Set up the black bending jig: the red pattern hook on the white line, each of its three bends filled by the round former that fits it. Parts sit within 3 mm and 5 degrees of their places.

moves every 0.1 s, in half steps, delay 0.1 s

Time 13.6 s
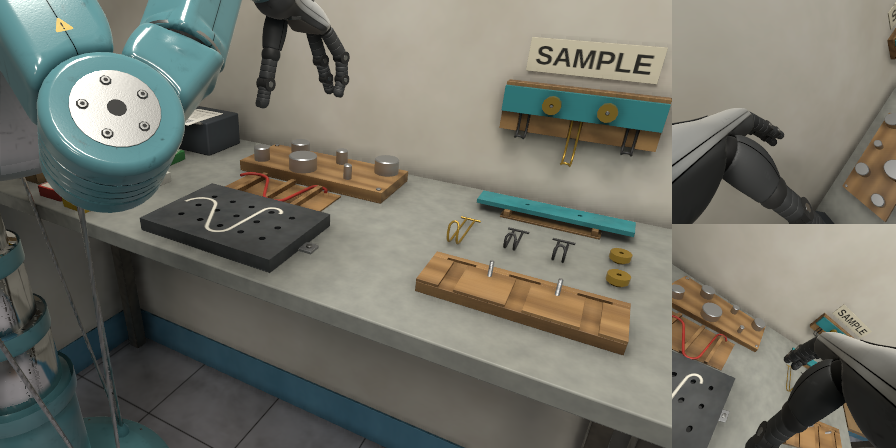C527 R490535417500600500573500569096t515488623i521606624m504606625e459528342 L461491512500600500427500431096t515512623i521394624m504394625e380467524

hold
B498504506
B493512521
B488522538
B484529549
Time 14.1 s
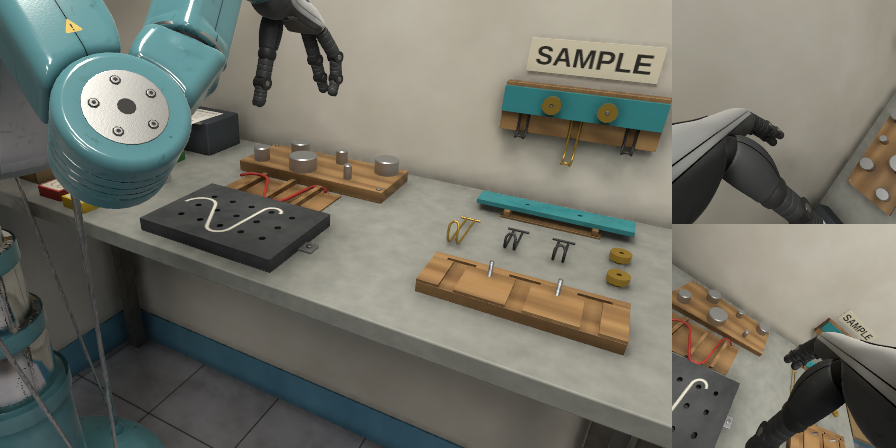C527 R484536426500600500568500573096t515488623i521606624m504606625e458528349 L450491518499600500432500427096t515512623i521394624m504394625e368466526

B483529549
B486524540
B492514523
hold
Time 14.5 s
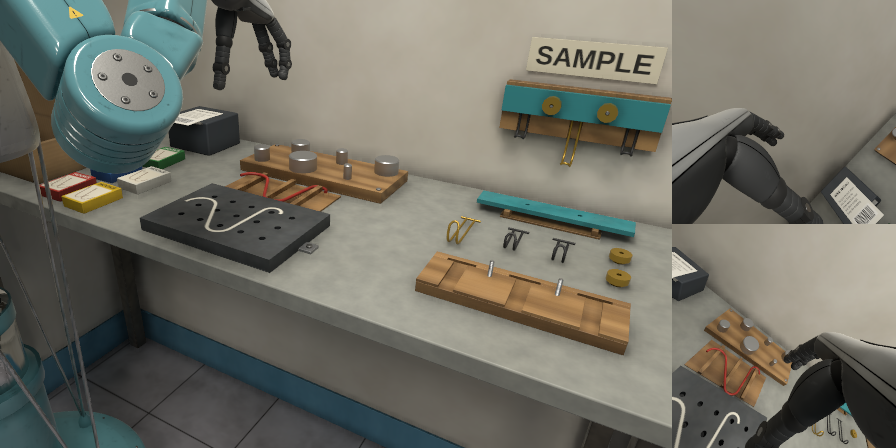C527 R469535442500600500559500580096t515488623i521606624m504606625e454528362 L424491530500600500441500419096t515512623i521394624m504394625e345467528

hold
hold
hold
hold
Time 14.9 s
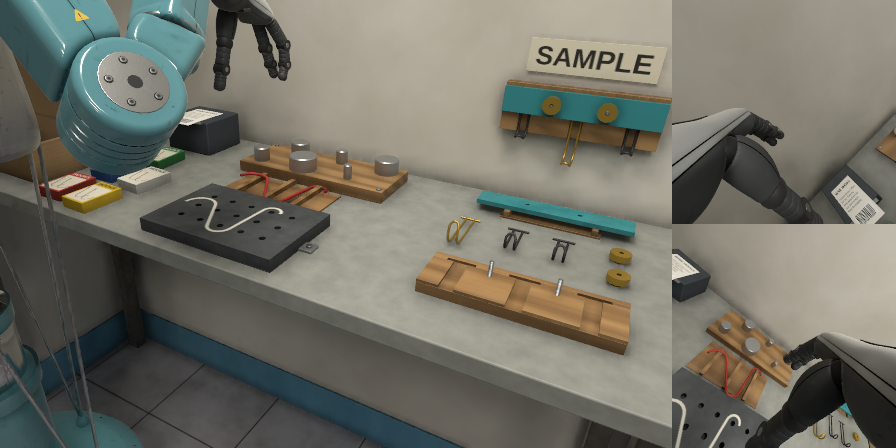C527 R470535442500600500559500580096t515488623i521606624m504606625e453528363 L425491530500600500441500419096t515512623i521394624m504394625e343467528

hold
hold
hold
hold
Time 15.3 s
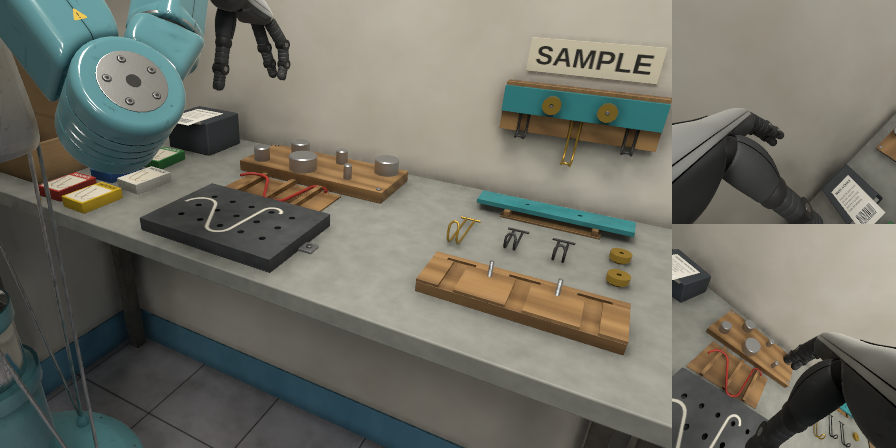C527 R470535442500600500559500581096t515488623i521606624m504606625e453528363 L425491530500600500441500419096t515512623i521394624m504394625e343467528

R506504510t500502501i500498501m500497500
R516510525t500508501i500492501m500492500
R529520546t500511501i500489501m500488500
R540526564t500512500i500487500m500488500
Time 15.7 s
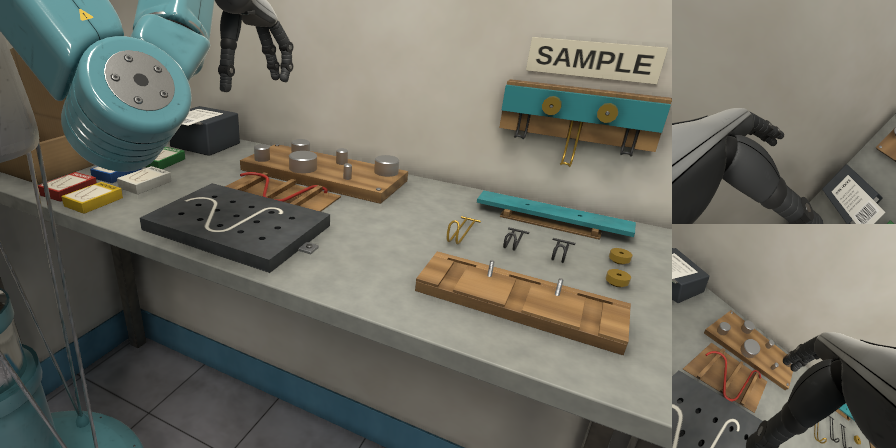C527 R473538448500600500559500581088t515495624i521597626m504599625e455528367 L425491530500600500441500419096t515512623i521394624m504394625e343467528

R548532576t500512500i500489500m500488500
R552536583t500512500i500489500m500488500
R556536585502502499500t500514500i500488500m500488500
R555536588t500513500i500489500m500488500
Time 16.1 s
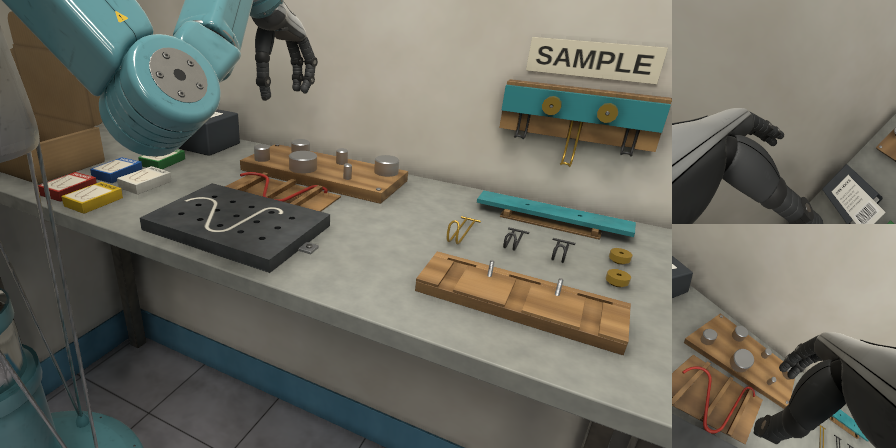C527 R484545465499600500560501580058t515510624i521583626m504584625e458529382 L425491530500600500441500419096t515512623i521394624m504394625e343467528

R555538588t500504500i500498500m500499500
R554538586t501515498i500490499m500495499
R553542585t500501500i500496500m500496500
R553548580t500502500i500497500m500498500
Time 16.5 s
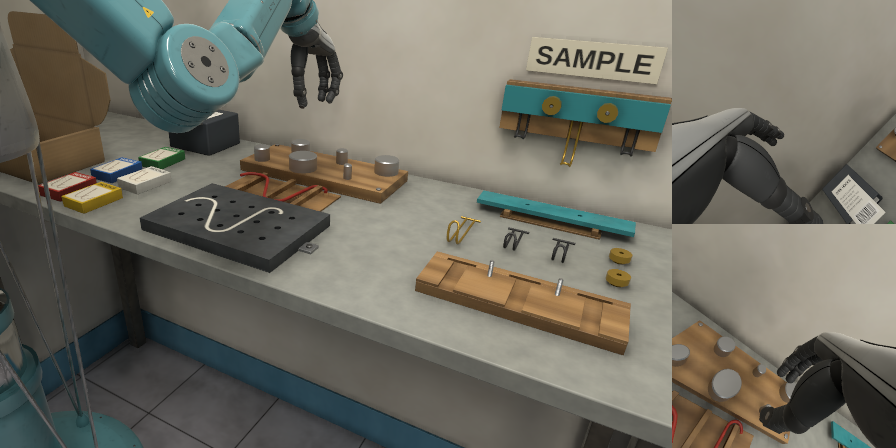C527 R496553483499600500560501580037t516523624i521573625m504577625e459527399 L425491530500600500441500419096t515512623i521394624m504394625e343466528

R551558577502502499500t501513497i500490498m500493499
R545566571t500499500i500501500m500499500
R535574556
R524574539
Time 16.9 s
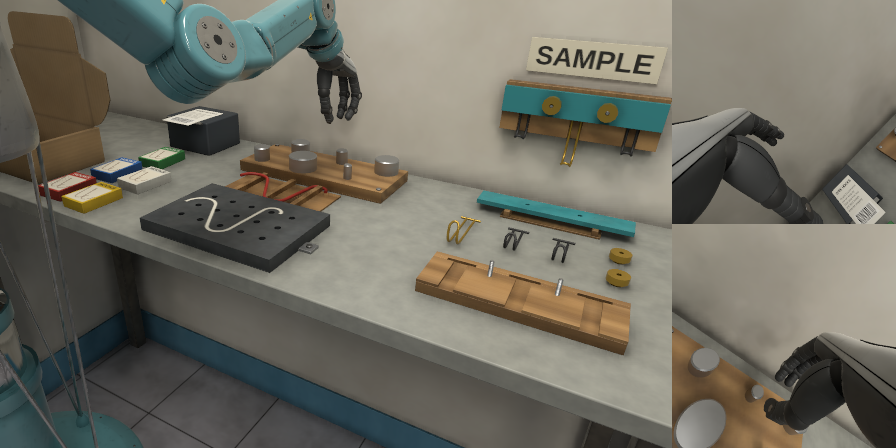C527 R505567498499600500560501580034t516523624i521572625m504574625e458523414 L425491530500600500441500419096t515512623i521394624m504394625e343467528

R513560520
R504542507
R500522500
hold
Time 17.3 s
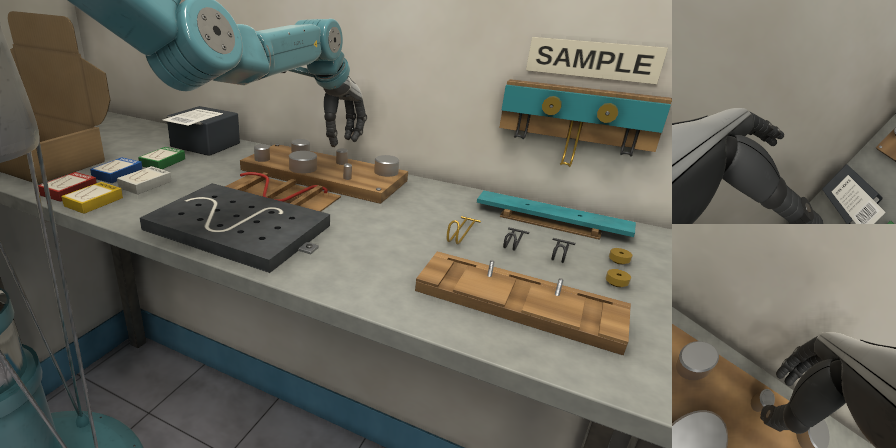C527 R507576501500600500561500580039t515520624i521574625m504574625e457522419 L425491530500600500441500419096t515512623i521394624m504394625e343467528

hold
hold
R500514500t500502500i500497500m500497500
R500526500t500504500i500495500m500495500
R501532502i500495500
